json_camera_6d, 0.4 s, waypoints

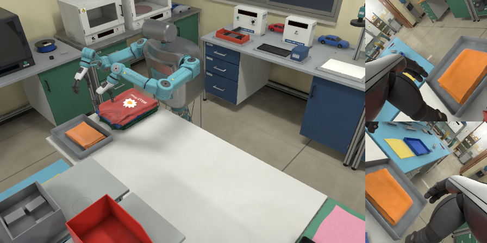R -625 -205 1901, 1 83 55, -54 47 -70, 80, tips 15 -1 124, 21 95 125, 4 94 125. L -455 -110 1761, -1 82 58, 84 -31 45, 80, tips 15 1 124, 21 -94 125, 4 -94 125. Base. Camera 1204, -4 -80 -60
{"right": {"position": [-0.625, -0.205, 1.901], "rotation": [0.842, 0.291, -0.454, -0.539, 0.470, -0.699], "gripper": 0.080, "thumb": [0.015, -0.001, 0.124], "index": [0.021, 0.095, 0.125], "middle": [0.004, 0.094, 0.125]}, "left": {"position": [-0.455, -0.110, 1.761], "rotation": [-0.549, -0.486, 0.680, 0.836, -0.312, 0.452], "gripper": 0.080, "thumb": [0.015, 0.001, 0.124], "index": [0.021, -0.094, 0.125], "middle": [0.004, -0.094, 0.125]}, "base": [0.000, 0.000, 0.000]}

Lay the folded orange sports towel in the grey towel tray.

{"right": {"position": [-0.623, -0.207, 1.901], "rotation": [0.842, 0.292, -0.454, -0.539, 0.468, -0.700], "gripper": 0.080, "thumb": [0.015, -0.001, 0.124], "index": [0.021, 0.095, 0.125], "middle": [0.004, 0.094, 0.125]}, "left": {"position": [-0.453, -0.112, 1.762], "rotation": [-0.549, -0.486, 0.680, 0.836, -0.310, 0.453], "gripper": 0.080, "thumb": [0.015, 0.001, 0.125], "index": [0.021, -0.094, 0.125], "middle": [0.004, -0.094, 0.125]}, "base": [-0.062, -0.001, 0.002]}
